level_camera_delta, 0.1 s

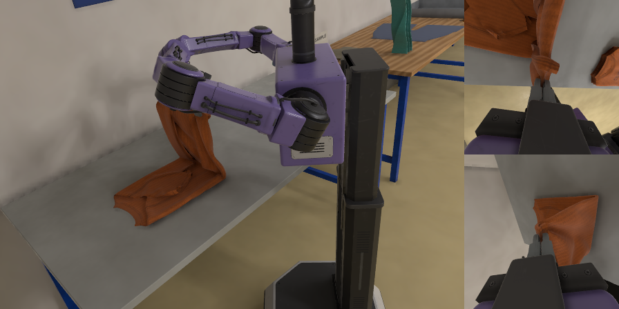R -315 466 1258, -43 76 -48, 52 64 56, 6. L -171 463 1111, 17 97 18, 65 -25 71, 6. Base. Camera 1557, -6 50 86, 99 13 0

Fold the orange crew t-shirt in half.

R513500525500505500499 L506500518500506500499 B500500517
